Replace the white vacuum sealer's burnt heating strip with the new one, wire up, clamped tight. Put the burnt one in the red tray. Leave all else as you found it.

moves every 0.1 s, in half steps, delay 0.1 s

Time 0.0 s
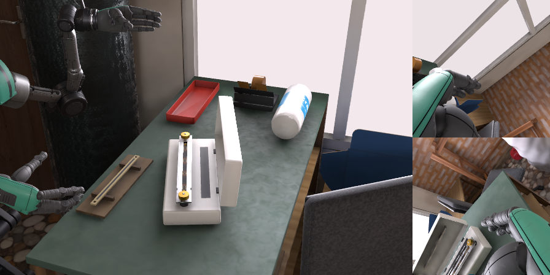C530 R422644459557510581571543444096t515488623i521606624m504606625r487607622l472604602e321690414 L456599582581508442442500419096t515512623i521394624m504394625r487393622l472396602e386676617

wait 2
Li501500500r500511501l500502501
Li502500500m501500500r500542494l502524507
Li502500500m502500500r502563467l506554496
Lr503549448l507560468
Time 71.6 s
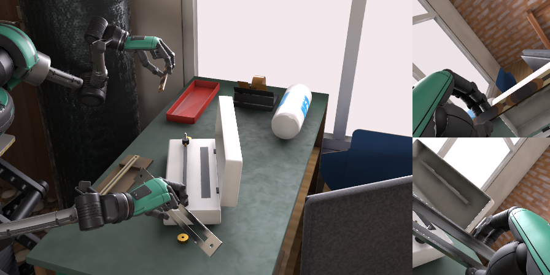C530 R479676473551579535565438545034t515521624i524570626m505570625r490543556l478542551e359658428 L470634576550586499414550501010t514466624i523440625m506440625r490457556l478458551e403673624

Le490538418
Le487532417
L498500501e489522435
Le493510468
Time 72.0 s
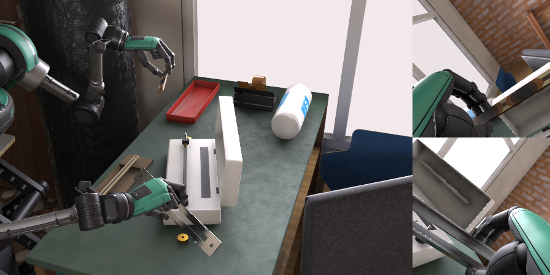C530 R479676473551579535565438545034t515521624i524570626m505570625r490543556l478542551e359658428 L470635576550586499414550501010t514466624i523440625m506440625r490457556l478458551e400682605

hold
hold
hold
L501502523e500498526
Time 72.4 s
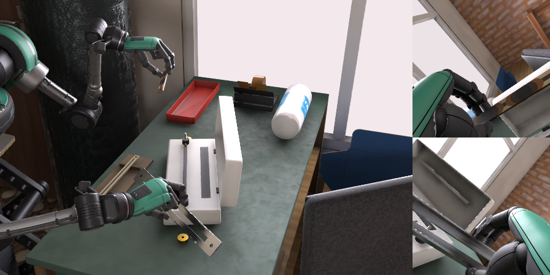C530 R479676473551579535565438545034t515521624i524570626m505570625r490543556l478542551e359658428 L470635576551586499414551501010t514466624i523440625m506440625r490457556l478458551e400682604

L505504550501502502500e496498554
L509506581500504504500e490500560
L510506598500504504500
L510510608500504504500
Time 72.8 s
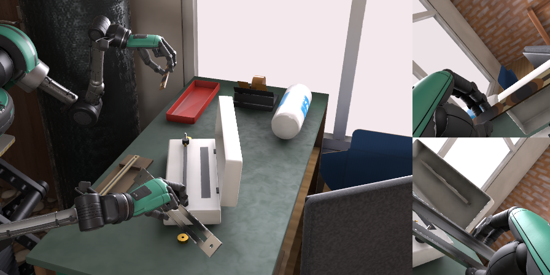C530 R479676472551579535565438545034t515521624i524570626m505570625r490543556l478542551e359658428 L471636585549587499413549502010t514466624i523440625m506440625r490457556l478458551e399682612

L511510610500506506500
L512510614500506506500
L512510614502504506500
L512510614502504504500
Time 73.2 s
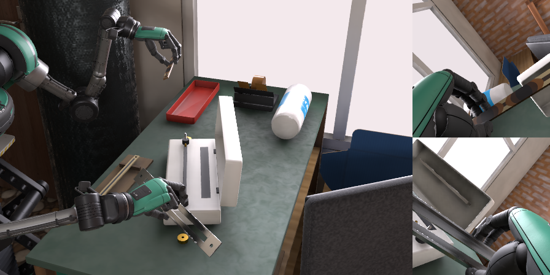C530 R479676473551579535565438545034t515521624i524570626m505570625r490543556l478542551e359658428 L473638607545589497411546506010t514466624i523440625m506440625r490457556l478458551e396682621

L512510614502504504500
L511514612500504504500
L513520611500504506500
L515532606500506506500e495486530
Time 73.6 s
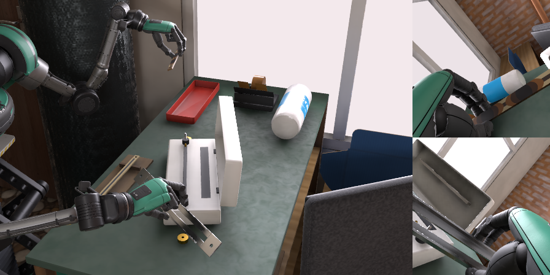C530 R479676473551579535565438545034t515521624i524570626m505570625r490543556l478542551e359658428 L476641631542590496410543509010t514466624i523440625m506440625r490457556l478458551e394680629

L518544603502506506500e493490525
L523558592502504506500t503480493m499511495
L523570583503502507500
L524584568501504508500
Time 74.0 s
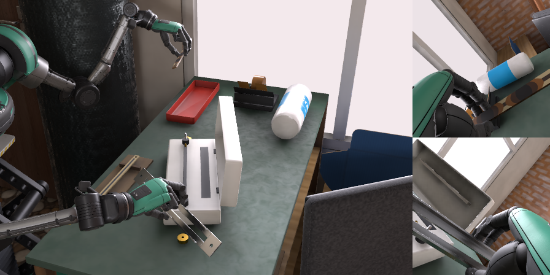C530 R479676473551579535565438545034t515521624i524570626m505570625r490543556l478542551e359658428 L479649652538592495409538513010t515466624i523440625m506440625r490457556l478458551e392678635

L525592557500504506500
L528598547502502506500
L526600543502502506500
L524594538502502506500
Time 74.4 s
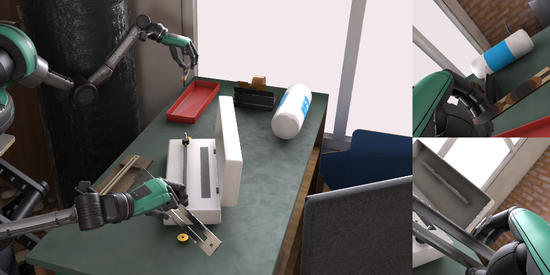C530 R479676473551579535565438545034t515521624i524570626m505570625r490543556l478542551e359658428 L485668664533594494407533516010t515466624i523440625m505441625r490457556l478458551e389679637

L522586532502502506500
L519570525t501480492
L515552520502500504500
Rt503536487m501485494 L506528510
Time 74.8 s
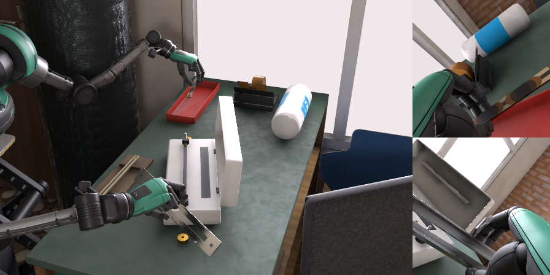C530 R479676473551579535565438545034t515521624i524570626m505570625r490543556l478542551e359658428 L490686671529596494406529518010t515466624i523440625m505441625r490457556l478458551e389678638

L502508504
hold
hold
hold
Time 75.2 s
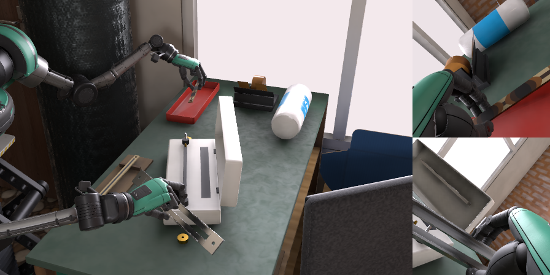C530 R479676473551579535565438545034t514521624i525570626m508570625r490543556l478542551e359658428 L490690673528596495406528518010t515466624i523440625m505441625r490457556l478458551e389678638

L482508494501494502500
L468518489500490504500e475534482
L468538489500490504500t500480493
L480550493502492504500
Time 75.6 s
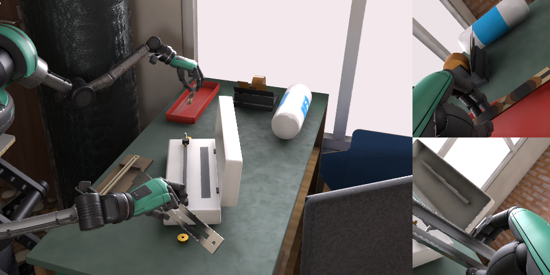C530 R479676473550579535565438545034t514521624i525570626m508571625r490543556l478542551e359658428 L487692672527596496405527514010t515466624i523440625m505441625r490457556l478458551e387681637

L490552497501496502500
L496540500
L498528501
L500520500
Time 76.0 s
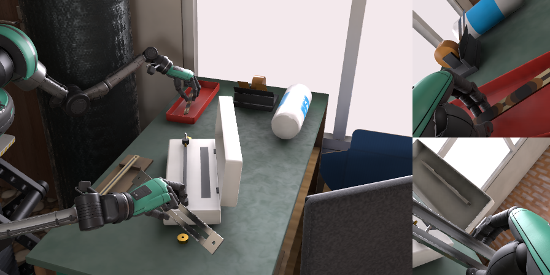C530 R479676473550579535565438545034t514521624i525570626m508571625r490543556l478542551e359658428 L485701671526597497404526511010t514466624i523441625m505441625r490457556l478458551e383686634

hold
Rt505536487i497482494m498484494
L500508500
hold
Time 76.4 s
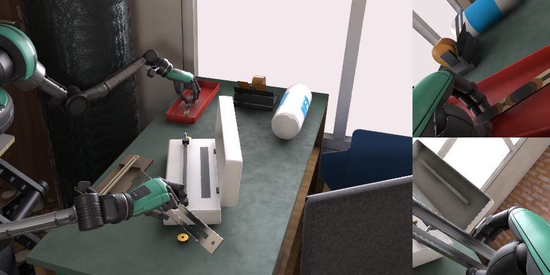C530 R479676472551579535565438545034t514521624i524570625m507570625r490543556l478542551e359658428 L485703671526597497404526511010t514466624i523440625m505440625r490457556l478458551e383686633

Lt501485495i500507497m500508496
Lt500495499i500503499m500503499
Lt500501500i499500500m500499500
Lt500502500i499499500
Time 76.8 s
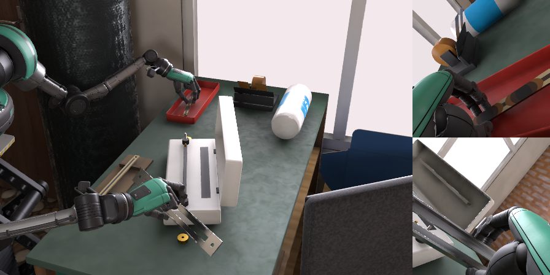C530 R479676472551579535565438545034t515521624i524570625m506570625r490543556l478542551e359658428 L485703671526597497404526511011t514466624i524440625m505439626r490457556l478458551e383686633

Lt500503500i500499500m500499499
Lt500504500i500498499m500499499
Lt500508501i500495500m500495500r500501501l500501501
Lt500509501i500494500m500495500r500500503l501503503
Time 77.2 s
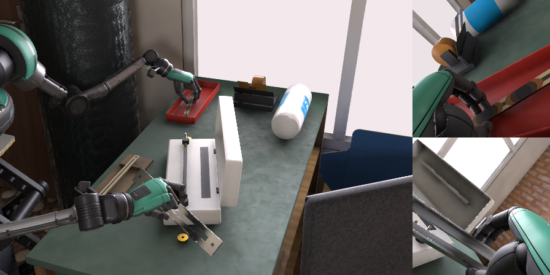C530 R479676473551579535565438545034t515521624i524570625m506570625r490543556l478542551e359658428 L485703671526597497404526511015t514467623i523437625m505436625r490457556l478458551e383686633

Lt501510502i501497501m501496500r500501504l501502505
Lt501511502m501499500r500503505l500501503
Lt501512502r500502505l500499504
L497506499t501512502r500501505l500500503
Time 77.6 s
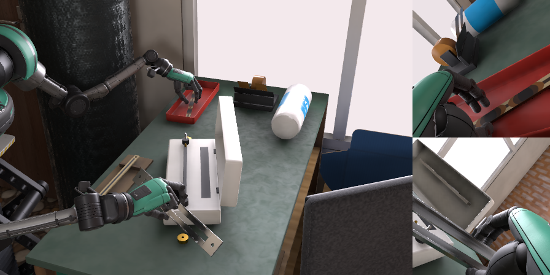C530 R479676472551579535565438545034t515521624i524570625m506570625r490543556l478542551e359658428 L485703671526597497404526511021t515469623i524432626m506432625r490460561l478460555e383686633

L498502501t501513502
L498498501t501512502r500500502l500500502
L500490500t500511502
L499476498l501500501
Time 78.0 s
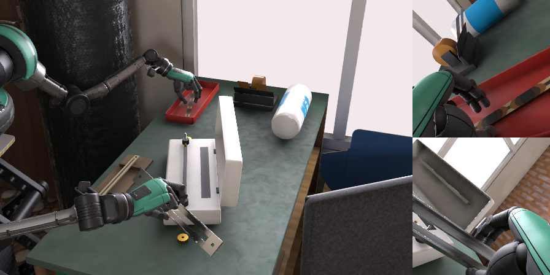C530 R479676473551579535565438545034t515521624i524570625m506570625r490543556l478542551e359658428 L485702671526597497404526511029t516477625i524433626m506432625r490460565l478460559e383686634

L498460501t500507501i500498500m500498500
L498450501t500497499
L498448496t500494499l500501501
L496444480498502496500t499493499
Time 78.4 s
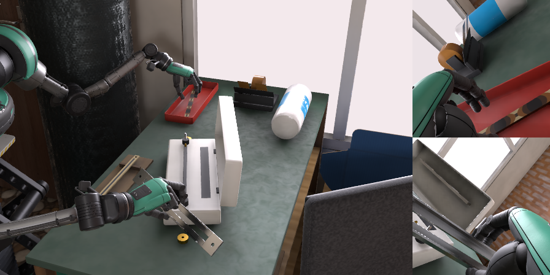C530 R479676473551579535565438545034t515521624i524570625m506570625r490543556l478542551e359658428 L485696671526597497404526511037t516483626i524431626m506431625r490460566l479460559e384684635

L492440460498504490500
L485450433498504484500e487530464
L482462414495506478500
L480470404495506476500
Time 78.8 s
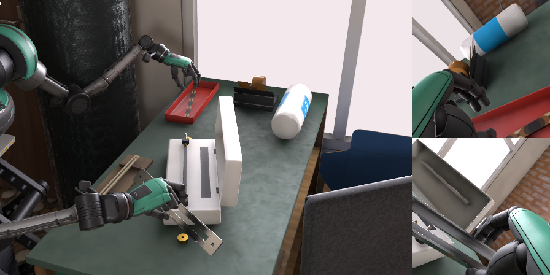C530 R479676473551579535565438545034t515521624i524570625m506570625r490543556l478542551e359658428 L484685663532595496406532513031t515477625i524431626m506430626r490460566l478461560e383686632

L480472404495506476500
L478472405495506478500
L480472409495506478500
L482474414495506478500e460524467
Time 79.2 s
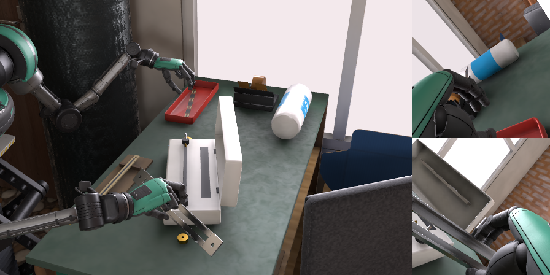C530 R479676473550579535565438545034t515521624i524570625m506570625r490543556l478542551e359658428 L480677641548587491414549515031t515476625i524431626m506430626r490460566l478461560e375696618

L486476424496506480500e452518494
L487480436496506484500e456510509
L489484453497504488500e470508501
L494492474
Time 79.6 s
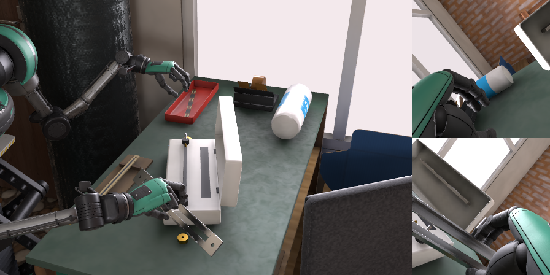C530 R479676473551579535565438545034t515521624i524570625m506570625r490543556l478542551e359658428 L477673627558581488421559517031t515476625i524431626m506430626r490460566l478461560e368699617

L498498490
hold
hold
hold
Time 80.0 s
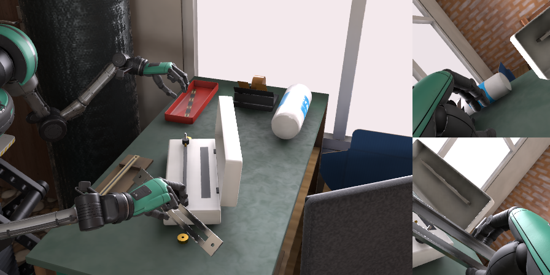C530 R479676473550579535565438545034t515521624i524570625m506570625r490543556l478542551e359658428 L477672623560579487423561517031t515476625i524431626m506430626r490460566l478461560e366700617

L500498494498502501500
L503494475496506502500
L505488448495510504500e514494503
Rt506536487 L506482420495514509500e520492507
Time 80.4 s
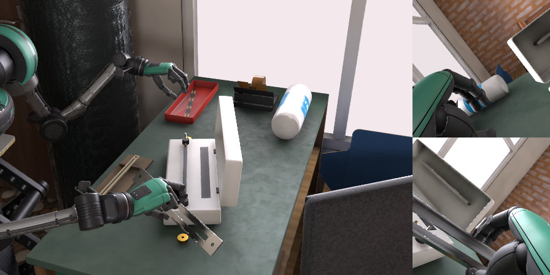C530 R479676473551579535565438545034t515521624i524570625m506570625r490543556l478542551e359658428 L477671620559579484423561518031t515476625i524431626m506430626r490460566l478461560e367700616

L502480393495518513500e527490508
L495480372495522515500e535488505
L486480359497524519500e537484506
L471484350498524522500e542480507
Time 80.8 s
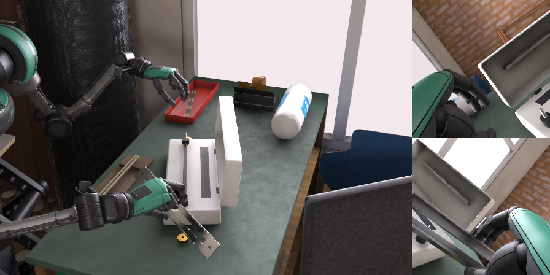C530 R479676473550579535565438545034t517521624i524570625m506570625r490543556l478542551e359658428 L477668597548584474421554527031t515476625i524431626m506430626r490460566l478461560e372698618

Rt502537487i498482495 L458492349501522528500e544478508
L445504354505518528500e544478508
L434514365510514529500e542476509
L425524380512510530500e541474509
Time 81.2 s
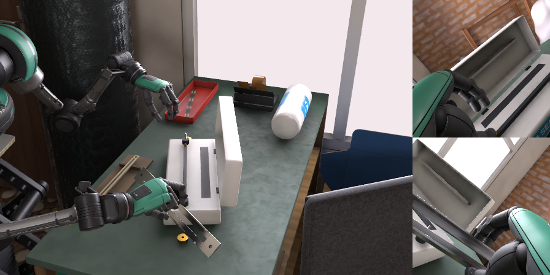C530 R479676473550579535565438545034t516521624i524570625m506570625r490543556l478542551e359658428 L467668566528592471416538539031t515476625i524431626m506430626r490460566l478461560e380694619

L422532398516504528500e539472510
L422540420519500525500e534472510
L423546439519496520500e531476511
L431546457520492518500e528476510
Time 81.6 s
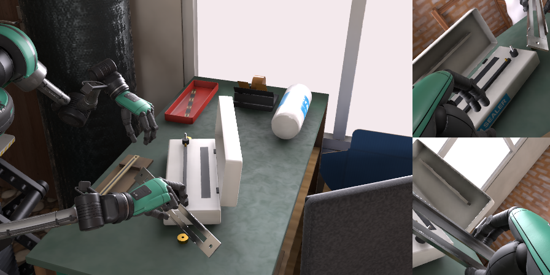C530 R479676473551579535565438545034t516521624i524570625m506570625r490543556l478542551e359658428 L451676547510598483412517544031t515476625i524431626m506430626r490460566l478461560e388688621

L439544473519490514500e525478509
L448538484515490511500e518480508
L458534493514492507500e514486507
L471524497510494504500e512488504
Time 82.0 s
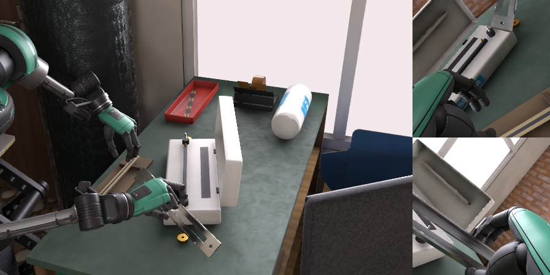C530 R479676473551579535565438545034t516521624i524570625m506570625r490543556l478542551e359658428 L438686543502600497408503538031t515476625i524431626m506430626r490460566l478461560e394683623

L480516499508496503500e508492503
L489508500e504496500
Le500498500
Rt502537487m499485495
